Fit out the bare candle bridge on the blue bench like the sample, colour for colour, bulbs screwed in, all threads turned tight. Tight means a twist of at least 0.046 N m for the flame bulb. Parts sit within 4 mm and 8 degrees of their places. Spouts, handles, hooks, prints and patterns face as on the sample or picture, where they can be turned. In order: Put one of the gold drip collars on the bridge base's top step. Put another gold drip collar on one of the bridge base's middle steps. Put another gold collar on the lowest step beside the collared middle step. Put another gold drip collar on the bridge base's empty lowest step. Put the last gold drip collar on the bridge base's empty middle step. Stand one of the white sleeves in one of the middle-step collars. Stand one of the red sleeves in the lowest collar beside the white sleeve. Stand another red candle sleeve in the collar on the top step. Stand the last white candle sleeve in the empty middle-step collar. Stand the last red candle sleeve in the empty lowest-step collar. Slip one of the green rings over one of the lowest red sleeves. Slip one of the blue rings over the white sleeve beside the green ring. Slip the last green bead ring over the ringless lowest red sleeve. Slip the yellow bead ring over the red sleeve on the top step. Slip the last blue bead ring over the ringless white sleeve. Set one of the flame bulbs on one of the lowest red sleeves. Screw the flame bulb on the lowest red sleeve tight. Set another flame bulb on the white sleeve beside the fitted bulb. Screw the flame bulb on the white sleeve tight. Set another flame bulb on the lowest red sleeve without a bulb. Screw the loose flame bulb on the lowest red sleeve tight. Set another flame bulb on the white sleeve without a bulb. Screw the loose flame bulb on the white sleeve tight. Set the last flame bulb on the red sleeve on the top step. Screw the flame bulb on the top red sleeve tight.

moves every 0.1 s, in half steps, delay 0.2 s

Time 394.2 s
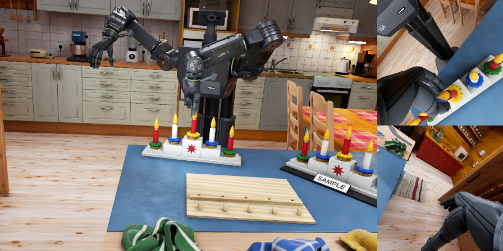C515 R414536591500600500457500410081t513490603i518589604m503590605r489590602l476588586e416485687 L509574561504593462510462408028t512482604i519441605m505442605r492465549l482465545e574496565

L496500494502340502500i501500500r499499503l500500502e536506501
L498500494500340502500r500500503l500500502e535498505
L497498492500340502500e533498505
L501498492500340502500l500501502e530502503
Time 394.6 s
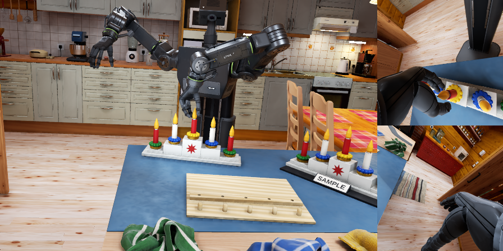C515 R415535590500600500457500410081t513490603i518589604m503590605r489590602l476588586e416485687 L509574561531592478576462447030t513482604i520440605m505440605r492465553l482467548e580498564

L503498492500340502500r500500501e522500504
L505498492500340502500r500500501e514500503
L505498492500338502500e508500501
L507498493498338502500e496492504
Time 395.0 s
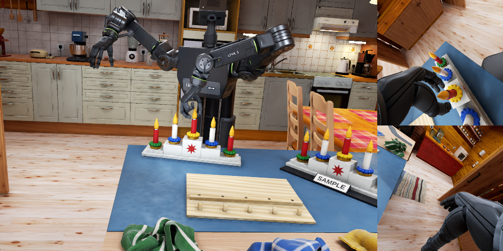C515 R415535591500600500457500410081t513490603i518589604m503590605r489590602l476588586e416485687 L509574560538592505592462513030t513482604i520440605m505440605r492466555l482467550e584498565

L508498495498338502500e483480507
L510498497498340500500e471468512
L512500499498340500500e461464513
L512498501498338500500e455464516
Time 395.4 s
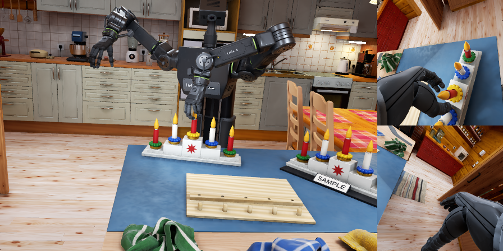C515 R415535590500600500457500410081t513490603i518589604m503590605r489590602l476588586e416485687 L510573560517592534542462583030t513482604i520440605m505440605r492466555l482468550e583496566

L512500503498338500500e453468514
L510498505498340500500e447466518
L511500507500342500500e446466521
L509498507500360498500
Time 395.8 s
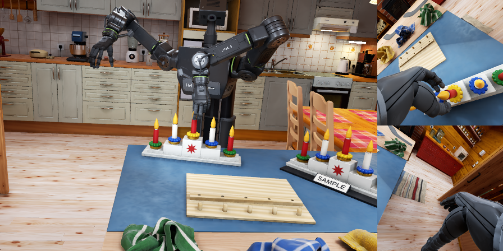C515 R415535591500600500457500410081t513490603i518589604m503590605r489590602l476588586e416485687 L510574560485593535464462585030t513482604i520440605m505440605r492466555l482468550e576490569

L507498507500384498500
L504498506498424498500
hold
hold
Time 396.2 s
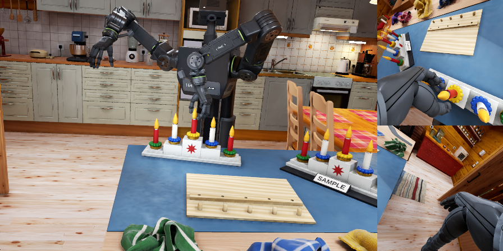C515 R414535591500600500457500410081t513490603i518589604m503590605r489590602l476588586e416485687 L510573561468593520421462548030t513482604i520440605m505440605r492466555l482468550e571487571

L504498502500494500500
hold
hold
L502500502500506500500t500498500i500502500m501502500
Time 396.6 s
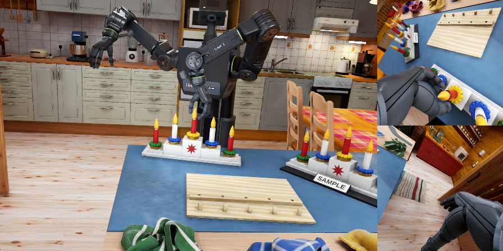C515 R415535591500600500457500410081t513490603i518589604m503590605r489590602l476588586e416485687 L510573561467593515416463539030t513482604i520440605m505440605r492466555l482468550e569486571

L502500500500512500500t500492500i500507500m501507500
L502500500500516500500t500489500i500511500m500511500
L502500500500518502500t500489500i500510500m500510500
L502498500500522502500t500498499i499500500m500499500
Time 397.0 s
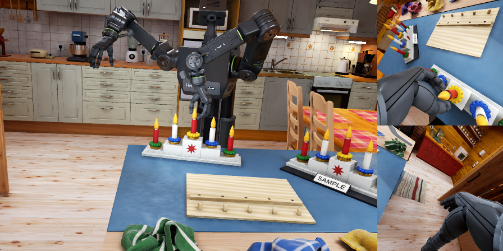C515 R415535591500600500457500410081t513490603i518589604m503590605r489590602l476588586e416485687 L510573561467593517417463542022t513478604i520443605m506443605r492466555l482468550e570487571

L502500500500526500500t501492497i499500499m500499499r500500498l501499498
L502500498500544500500t502486494i498503497m500501497
L500500496500566500500t501485495i499505498m499504498r500500497e516506495
L499500494500598500500t501484495i499507498m499506498l501500498
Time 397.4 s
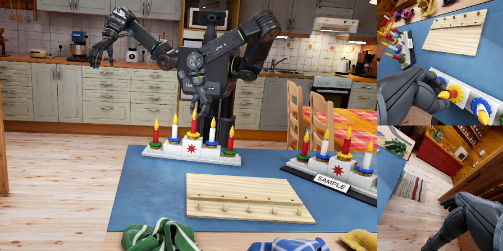C515 R414535591500600500457500410081t513490603i518589604m503590605r489590602l476588586e416485687 L510573561470593522424463554015t513475604i520447605m505448604r492466554l482467549e571487571

L499498494500622500500r500500498
L498498494500638500500r500500498l500500498e543524486
L496500494500646502500r500500498l500500498
L494500497500650502500i499507498r500500498l500500498e552550476
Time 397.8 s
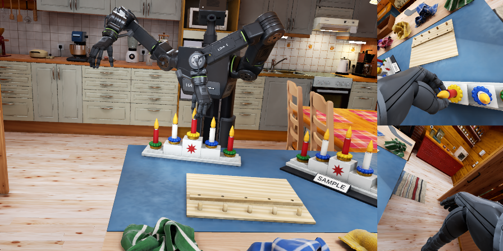C515 R414535591500600500457500410081t513490603i518589604m503590605r489590602l476588586e416485687 L510574561483593533457463582013t513474604i520448605m504449604r492466552l483467547e574489570

L492498499500652502500r500500498l500500498
L492500501498650502500r500500498
L492500503498650502500
L492500505498650502500e523548482
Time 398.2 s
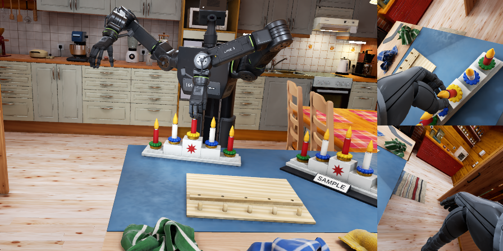C515 R415535591500600500457500410081t513490603i518589604m503590605r489590602l476588586e416485687 L510574560512592536529462588013t512474604i520448605m504449604r492466549l482467545e582495566

L493500507500650502500r499499499l500499499e515546483
L495500508500650500500e505542484
L497498508500650500500e499540484
L497498510500652500500e491542483
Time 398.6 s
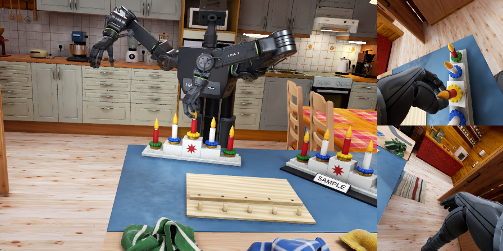C515 R415535590500600500457500410081t513490603i518589604m503590605r489590602l476588586e416485687 L509574560534593516584462540013t512474604i520448605m504449604r492466548l482466544e586502564

L499498512500652502500e483534485
L501500512502652502500r500499499l500499499e477530486
L503500512502650500500e475524488
L505500512502650500500e465504493
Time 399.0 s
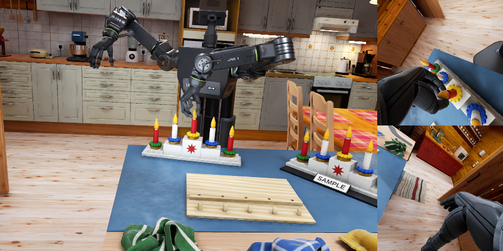C515 R415535590500600500457500410081t513490603i518589604m503590605r489590602l476588586e416485687 L509574561533593483583462459013t512474604i520448605m504449604r491465548l482465543e585509561

L507500511500652500500e456472504
L509498511500652500500e453450512
L511498509500648500500e453444516
L511498507500632498500e457448518
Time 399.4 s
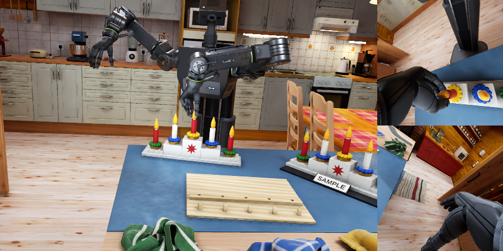C515 R415535590500600500457500410081t513490603i518589604m503590605r489590602l476588586e416485687 L509574561514593465536463415012t514474604i520448605m504450604r491464547l482465543e581510560

L510498503500608498500t496484495r500499500e467464513
L508500503500572498500e479480508
Lt492485494m501502499
hold
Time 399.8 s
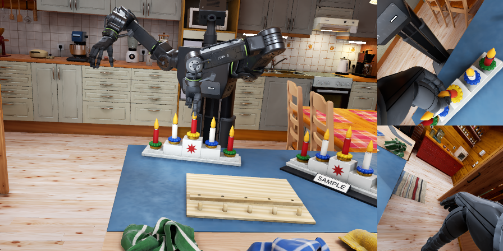C515 R414535591500600500457500410081t513490603i518589604m503590605r489590602l476588586e416485687 L509574562489593464474462411011t519473604i519448605m504451603r492464547l482465543e575502562

Lt490485494
L504500502
Lt489485494
Lt492489497i500505499m501501500
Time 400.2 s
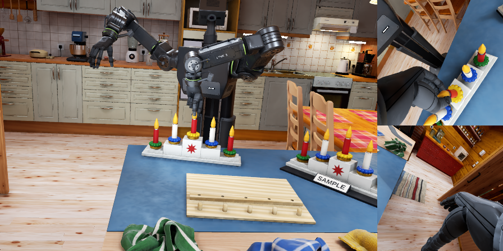C515 R414536590500600500457500410081t513490603i518589604m503590605r489590602l476588586e416485687 L509574562485593466464463414011t519474604i519448605m504452603r492464547l482465543e574501563

Lt497496499i500502500m500501500
Lt500501500i500499500m500499500
Li500498500m500498500
Lt500501500i500497500m500497500
Lt500501500i500497500m500497500
Lt499505500i500495500m500494501r500501501l500501501
Lt496506500i500495500m500493502r500500503
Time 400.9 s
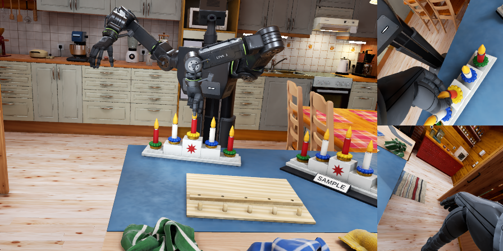C515 R415535590500600500457500410081t513490603i518589604m503590605r489590602l476588586e416485687 L509574562486593466464463414016t519477604i520446605m504450603r492464547l482465543e574501563

L502498502t495504500m501493502r500501504l500502504
Lm501495501r500503504
L502496502t497500500r500502505l501501505
L504482502i500499500r500500503e499484508
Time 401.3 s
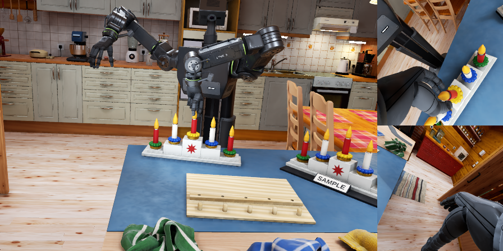C515 R415535591500600500457500410081t513490603i518589604m503590605r489590602l476588586e416485687 L509574562486593465464463414028t515481604i520441605m505442605r492464550l481466545e574500563

L506466503t499500500r500499503l501500503e501466516
L517442511r500500502e514456523
L528422520e527442534
L540410527e542436543
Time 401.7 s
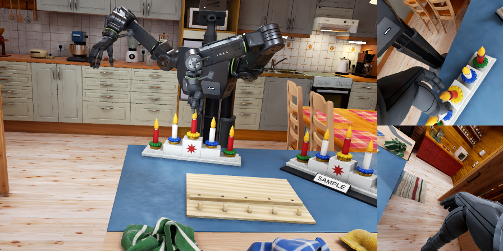C515 R415535590500600500457500410081t513490603i518589604m503590605r489590602l476588586e416485687 L510570562486593465464463414029t513482604i520440605m505440605r492466555l482467549e574496565

L549406532e552442544
L549414532e554454540
L545428530e545460538
L538448525e535468533
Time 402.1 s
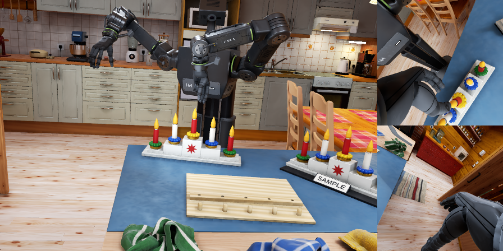C515 R415535591500600500457500410081t513490603i518589604m503590605r489590602l476588586e416485687 L515557566485593465464462415029t513482604i520440605m505440605r492466555l482467550e580489570

L528466520e524476526
L519482512e513486515
Le505492508
hold
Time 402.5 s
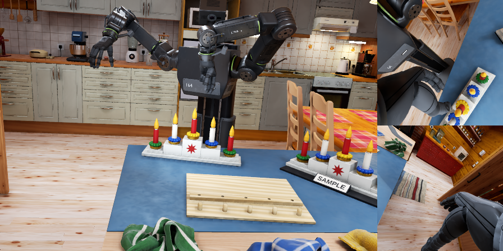C515 R415535591500600500457500410081t513490603i518589604m503590605r489590602l476588586e416485687 L521549570486593465464462415029t513482604i520440605m505440605r492466555l482467550e587483576

hold
hold
hold
hold
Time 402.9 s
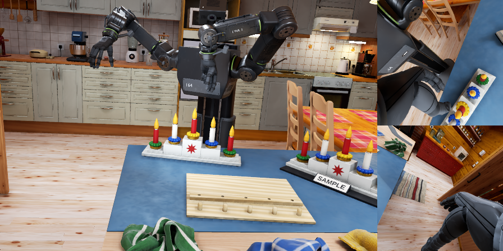C515 R415535590500600500457500410081t513490603i518589604m503590605r489590602l476588586e416485687 L522549570486593465464463414029t513482604i520440605m505440605r492466555l482467550e587482576

hold
hold
hold
hold
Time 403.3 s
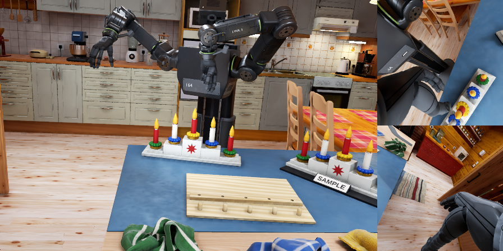C515 R415535591500600500457500410081t513490603i518589604m503590605r489590602l476588586e416485687 L522549570486593465464463414029t513482604i520440605m505440605r492466555l482467550e587482576

hold
hold
hold
hold
